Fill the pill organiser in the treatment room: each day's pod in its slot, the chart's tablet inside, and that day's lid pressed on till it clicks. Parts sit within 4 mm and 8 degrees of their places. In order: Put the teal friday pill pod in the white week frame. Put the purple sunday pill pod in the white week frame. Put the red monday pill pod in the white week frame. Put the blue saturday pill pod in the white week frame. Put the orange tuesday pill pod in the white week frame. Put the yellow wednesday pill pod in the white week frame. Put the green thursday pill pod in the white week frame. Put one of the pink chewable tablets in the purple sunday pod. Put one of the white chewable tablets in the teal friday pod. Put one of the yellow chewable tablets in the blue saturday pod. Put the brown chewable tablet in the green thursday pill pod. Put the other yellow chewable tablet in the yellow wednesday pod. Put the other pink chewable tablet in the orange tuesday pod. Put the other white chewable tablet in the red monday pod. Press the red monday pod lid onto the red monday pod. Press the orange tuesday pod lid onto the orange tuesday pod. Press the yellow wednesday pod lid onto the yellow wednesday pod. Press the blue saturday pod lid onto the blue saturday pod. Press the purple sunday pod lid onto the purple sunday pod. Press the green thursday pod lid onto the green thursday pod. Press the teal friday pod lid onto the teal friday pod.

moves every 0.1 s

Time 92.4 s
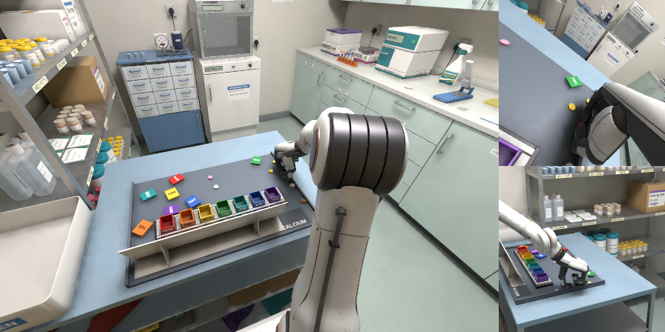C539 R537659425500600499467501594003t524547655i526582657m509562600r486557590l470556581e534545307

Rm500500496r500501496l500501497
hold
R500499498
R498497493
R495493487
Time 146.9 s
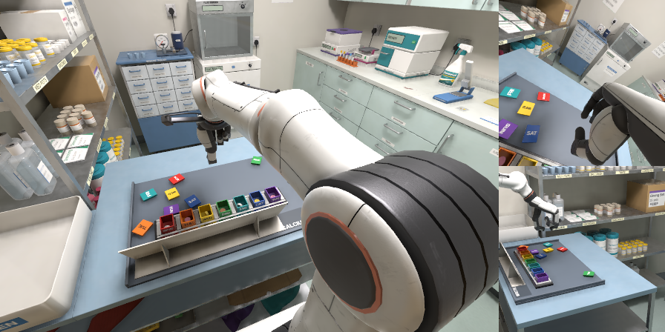C539 R469613396500600499476501597011t524544655i525590657m508562605r486557593l469556584e525537273

hold
Rt501500500
Rt518507502i499509507m500499506r500499502
Rt549531498i498547512m498513543r500500524l501497507
Rt564556482i501585500m496573572r495538569l496509540
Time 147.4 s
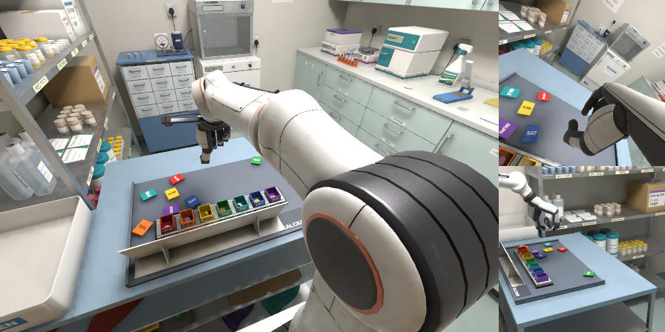C539 R469613396500600500476500597009t545552658i524604666m508561618r486555599l470555586e525537273

Rt550574462i511594477m497637545r489611566l481559563
Rt510576450i512566468m500635499r490639522l467607535
Rt487553462i512530478m502580471r495609477l474603499
Rt488522484i505504496m501524482r501535482l495561477
Rt495500503i498487513m500499500r501504497l501518487
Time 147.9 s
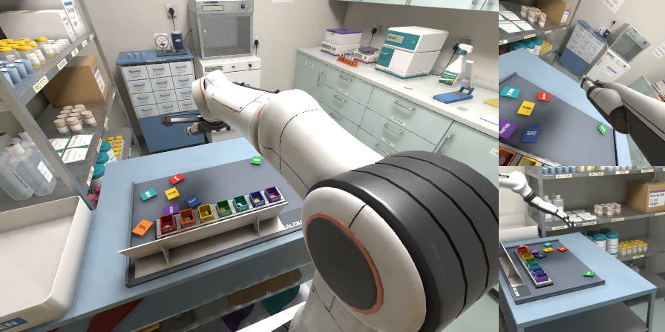C539 R469613396500600500476500597039t583646605i537702640m506710652r476698646l440666629e525537273

Rt498478516i488446537m499446526r501463521l503494504
Rt485460520i486402539m500377508r505404515l509447522
Rt468443511i492391523m502366457r509370466l521398498
Rt455441494i499420502m504412429r508403430l523401455
Rt466460489r505459437l509441443
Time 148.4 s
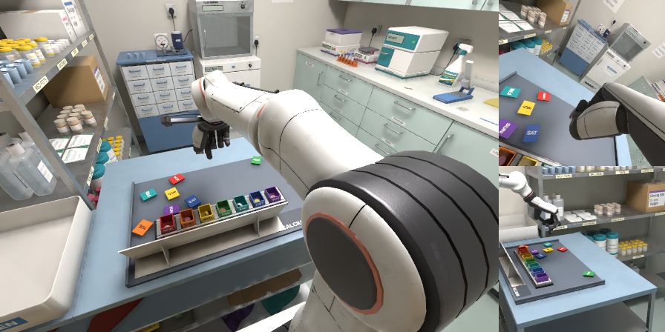C539 R469613396500600500476500597000t545579621i524577679m508564616r485558612l461557611e525537273

Rt481479492m501496481l506486463
Rt492495496i501493498m500500496r500499491l505500490
R501501499t497497499i500496499m500500498r500501494l502501493
R503507494t498497499i500496499
R506515488500499501500m500499499
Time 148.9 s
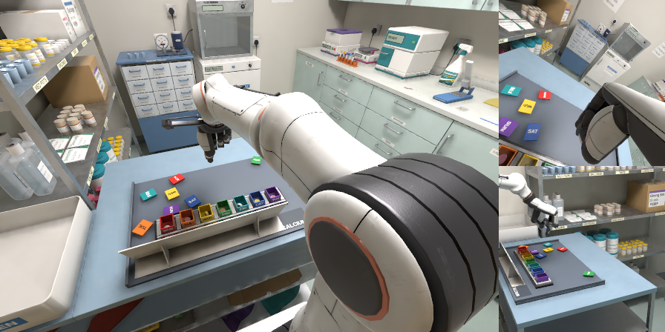C539 R469615395500600499476501597000t532564615i524570678m509562606r486557594l468555586e526537272

R510524481500497502500t498498499
R513531476499497503500i500499500
R514535473499497503500
R514537473499497503500
R513537474499497503500
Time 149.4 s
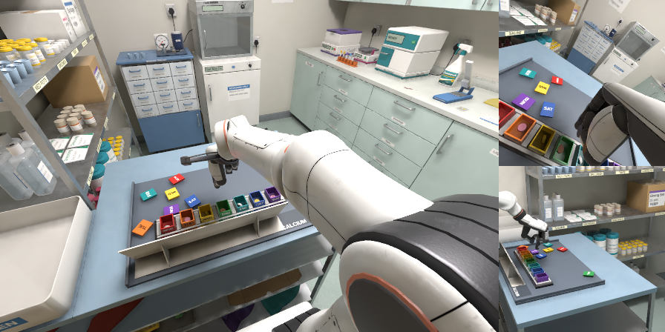C539 R476634381495600498470500595000t530562614i525566676m509562606r486557594l468555585e530537262

R512537475499497502500
R510533480499497502500
R508529485
R505521492
R503514496
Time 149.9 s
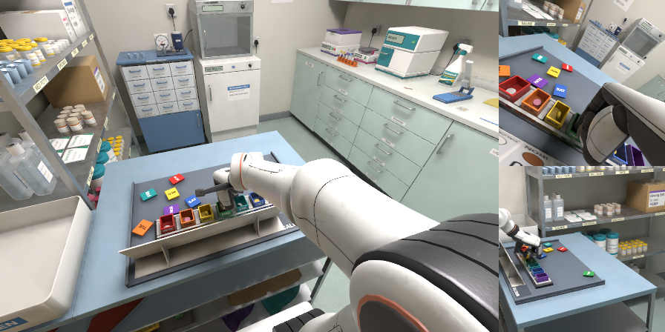C539 R479650373492600497467500594000t530562614i525566676m509562606r486557594l468555585e531538259

R504507499
R505502500
Ri499503501
Ri499504501
R501501500500499500500
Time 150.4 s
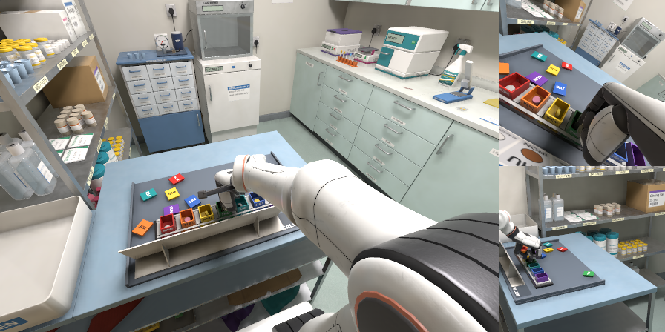C539 R481650373492600497467500594000t530562614i525566676m509562606r486557594l468555585e530538259

Ri499504501
hold
R500499500i499505502
R500490500i499506502
R502480500i499506502
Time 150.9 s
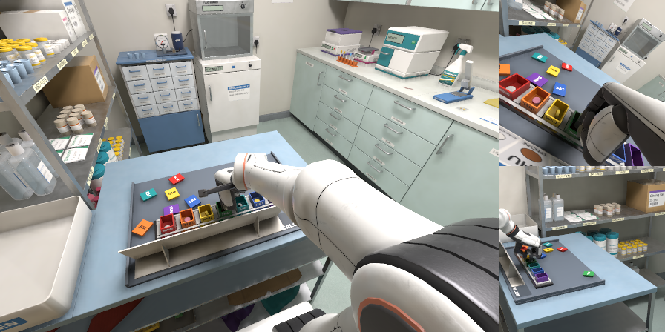C539 R481649373492600497466500594000t530562614i524569677m509562606r486557594l468555585e530538258

R507474502i500501500
R514477505i500498499
R524488508
R530500510499500500500i500498500
R525509509
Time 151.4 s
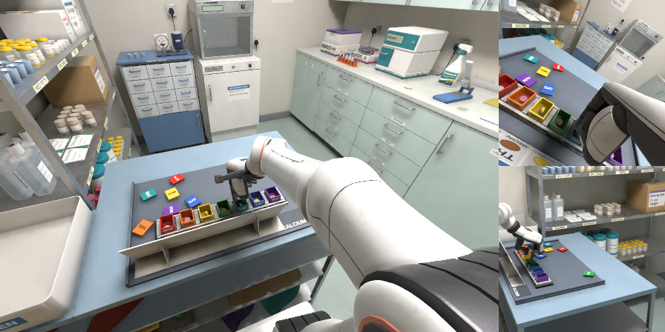C539 R492641377491600497466500594000t530562614i524568677m509562606r486557594l468555585e529538254

R516515505i500498500
R508516501i500499500
R503514501
R501508503i500501500
R502504505
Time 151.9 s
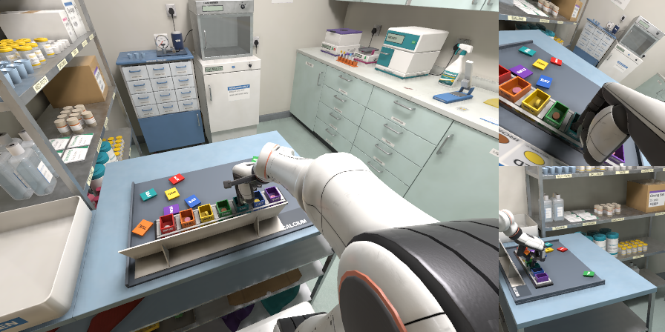C539 R495647378492600497466500594000t530562614i525565676m509562606r486557594l468555585e528537259

R503503505
R502504505i500501501
R501504503
hold
Ri499503501
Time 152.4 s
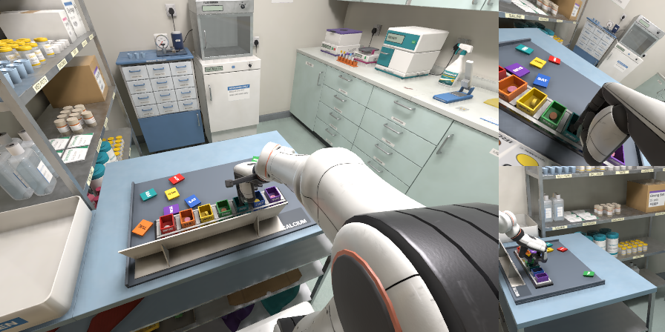C539 R495649380492600497466500594000t530562614i525565676m509562606r486557594l468555585e527537262

Ri499503501
hold
hold
R501490500
R502481500
R508480502
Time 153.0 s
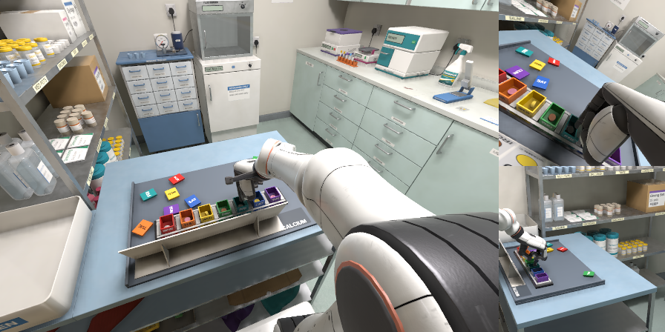C539 R496646380492600497466500594000t530562614i524569677m509562606r486557594l468555585e528537259

R516487504
R528493508
R538497511
R544500512
R544501513
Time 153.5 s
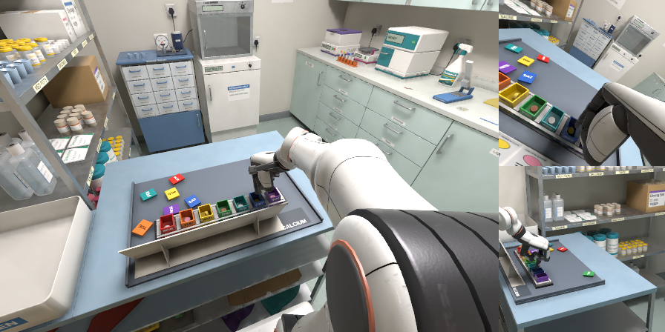C539 R512641385491600497466500594000t530562614i524568677m509562606r486557594l468555585e526537262

R538504511
R530507508
R517514504
R506520501
R501519500
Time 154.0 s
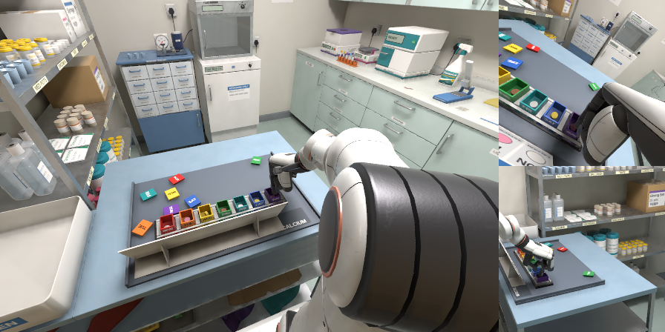C539 R525647388491600496466500594000t530562614i524568677m509562606r486557594l468555585e527537271

R500514499
R498507501
R497502502
R497502501
hold
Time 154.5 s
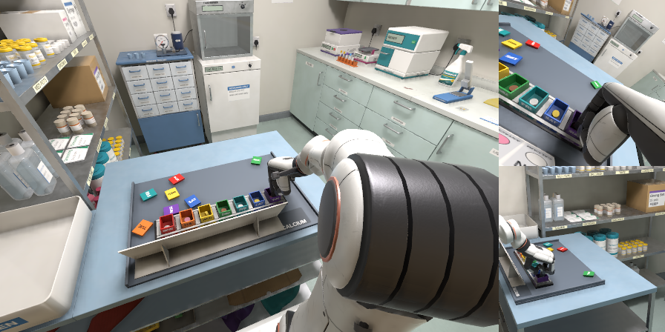C539 R524650389492600497466500594000t530562614i525567676m509562606r486557594l468555585e527537273

hold
hold
R500491499i500503501
R499479499
R494471497i500501500
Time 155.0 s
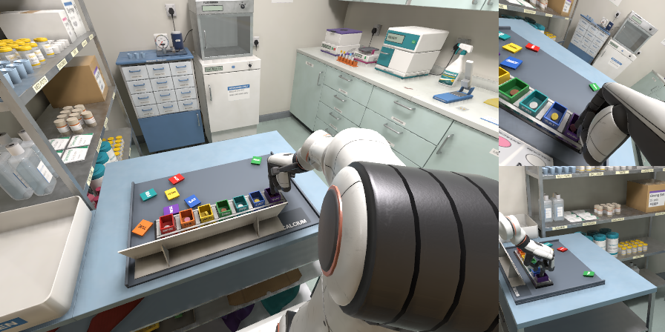C539 R524645389492600497466500594000t530562614i525569677m509562606r486557594l468555585e527537271

R486472494i500499500
R473480489
R461489484
R455499481
R456504482
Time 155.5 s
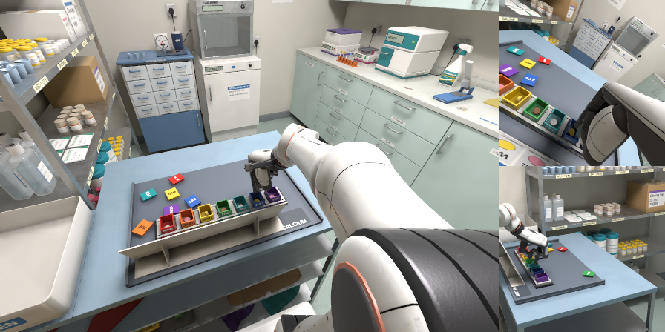C539 R508638382492600497466500594000t530562614i525568677m509562606r486557594l468555585e526538258

R464508485
R473512489
R485520493
R495524497
R500522499
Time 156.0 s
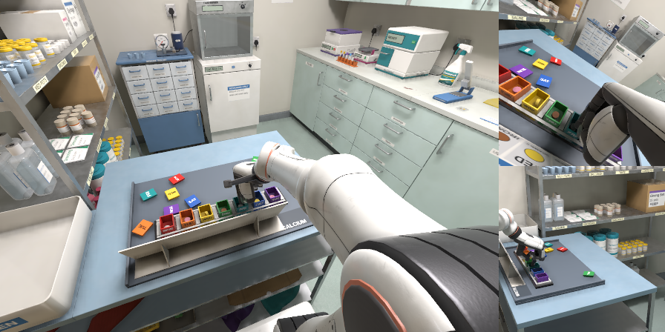C539 R495648377492600496466501594000t530562614i525568677m509562606r486557594l468555585e528538258

R501515500
R500508502
R500502503
Ri500501500
R500501500
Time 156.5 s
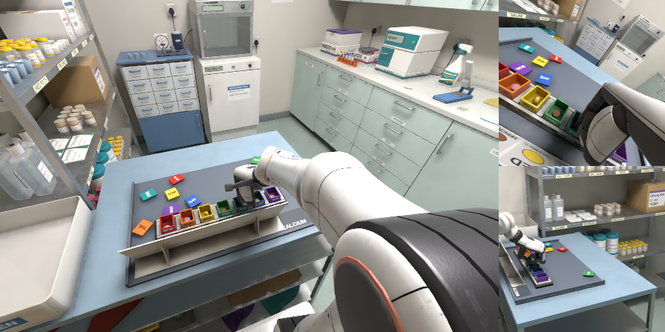C539 R495650378492600497466500594000t530562614i525566676m509562606r486557594l468555585e528537261

Ri499503501
Ri499504502
R500499500
R501490500i499502501
R500479499
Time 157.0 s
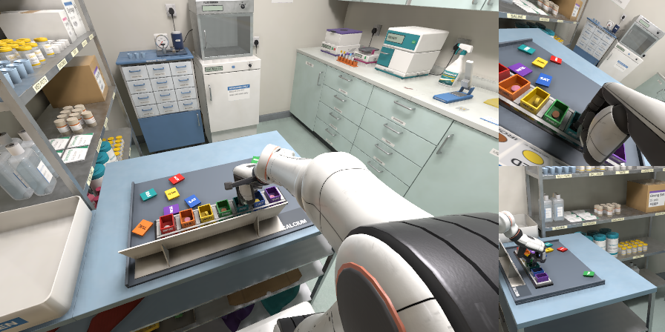C539 R495647378492600497466500594000t530562614i524568677m509562606r486557594l468555585e528537260

R494472497
R485474495
R472482491
R461493486
R455503484i500499500
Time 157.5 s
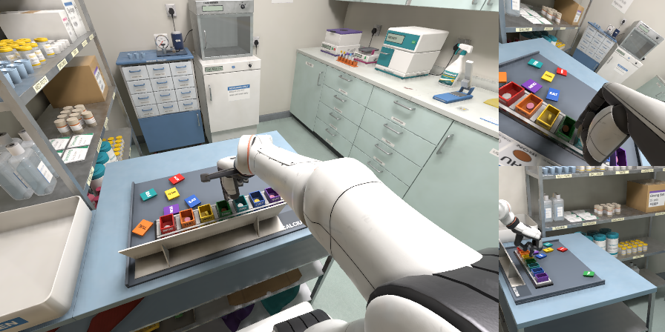C539 R481638374493600497466500594000t530562614i524569677m509562606r486557594l468555585e531538254

R456509484
R464514487
R474517490
R487516495
R496514498
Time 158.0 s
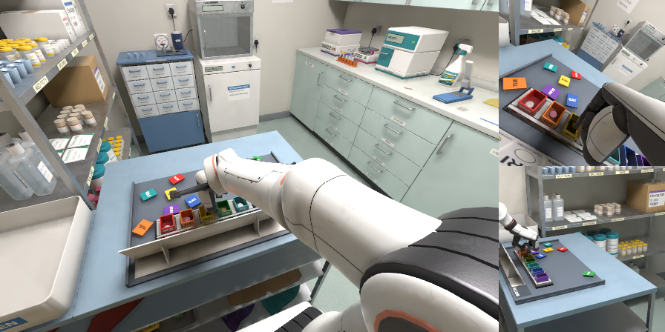C539 R467646369493600497466501594000t530562614i525566676m509562606r486557594l468555585e533538259

R499508498
R498503498
R497502497i500503501
R497503497i499504501
R498504497
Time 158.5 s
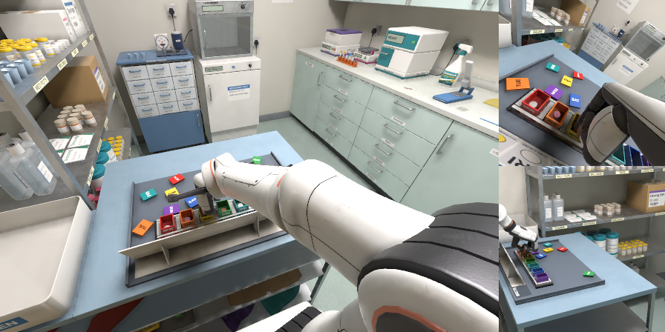C539 R465648368492600497466500594000t530562614i525564676m509562606r486557594l468555585e532537260

R498504497
R499503498i499505502
hold
Ri499506502
Ri500501500
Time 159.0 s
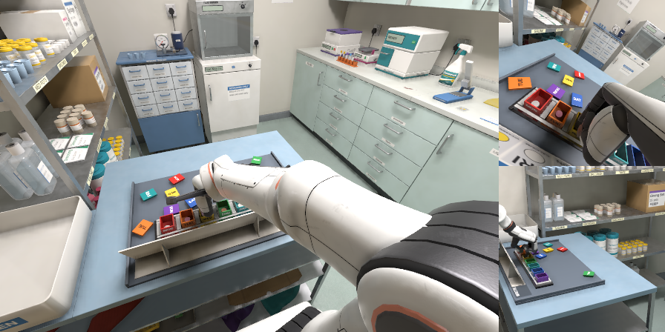C539 R464649367492600497466500594000t530562614i524569677m509562606r486557594l468555585e532537260

hold
R500497500i500499500
R498490500i500499500
R494481499
R484477496i500499500
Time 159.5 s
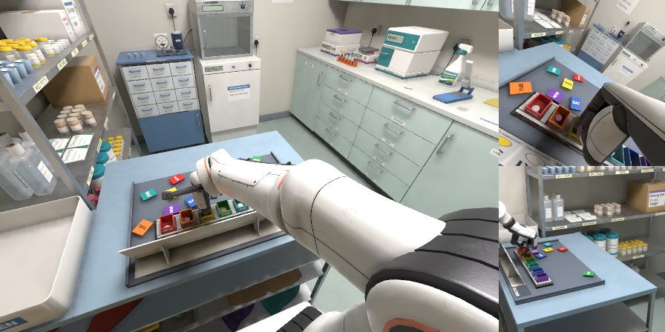C539 R462643366492600497466500594000t530562614i524568677m509562606r486557594l468555585e533538259

R475480493
R474491493
R479504494
R487518496
R494526498
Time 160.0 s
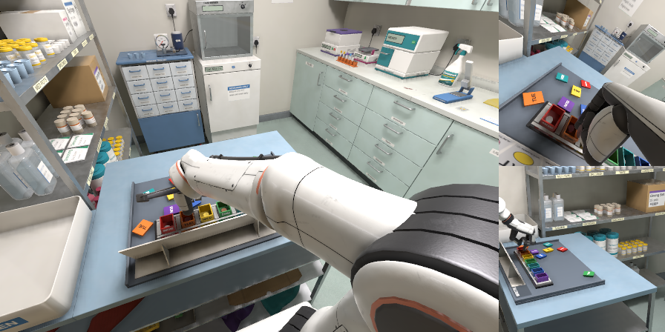C539 R451644364493600497466500594000t530562614i525566676m509562606r486557594l468555585e532537263

R499524499
R501517499
R503508499
R504502497
Ri499503501
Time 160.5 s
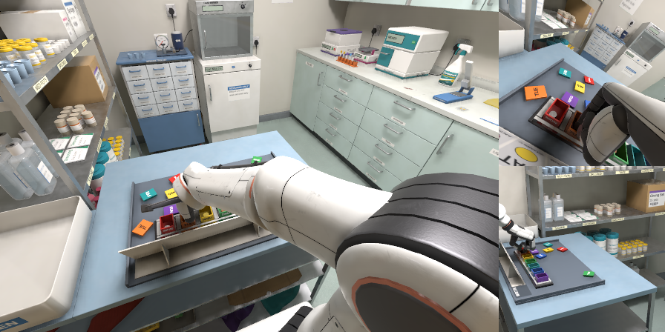C539 R451650363492600497466500594000t530562614i525566676m509562606r486557594l468555585e530537266

hold
Ri499504501
hold
R501500500i499504501
R501491500
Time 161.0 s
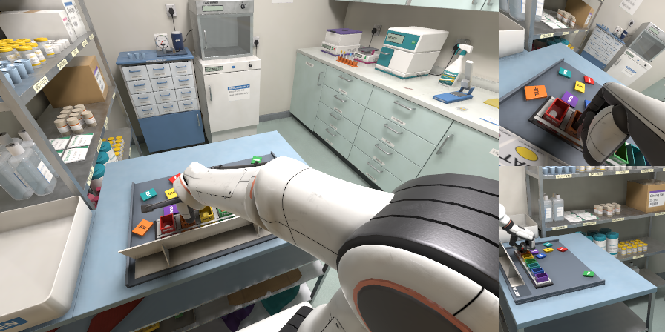C539 R452650363492600497466500594000t530562614i525566676m509562606r486557594l468555585e531537265

R500481499i499505502
R495475497i499503501
R489478494i500501500
R479486490
R472496486
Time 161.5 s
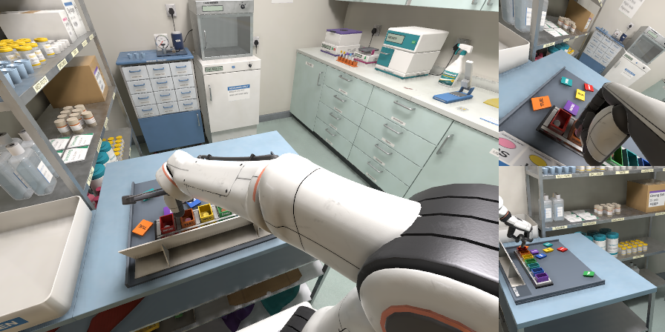C539 R444640359492600497466500594000t530562614i525568676m509562606r486557594l468555585e533537263

R472504486i500499500
R478510489i500500501
R487516493
R496521497
R500518499
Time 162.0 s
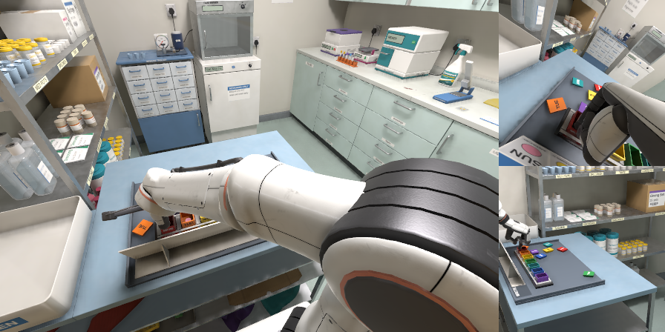C539 R436648355493600497466501594000t530562614i525567676m509562606r486557594l468555585e528537269

R502513500
R502506502
R502502504
R503501505i499503501
R503501505
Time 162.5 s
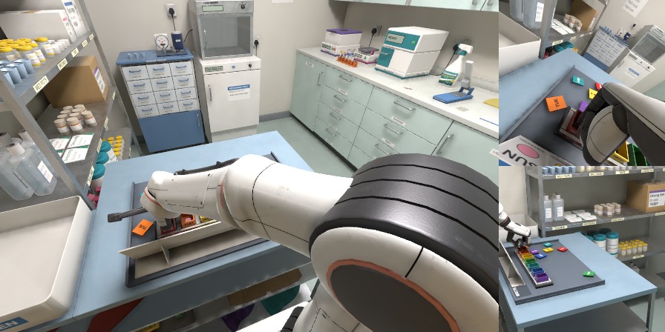C539 R436650357492600497466500594000t530562614i525566676m509562606r486557594l468555585e527537270

Ri499504501
hold
Ri499504501
hold
R501499500i499505502
R502489500i499506502
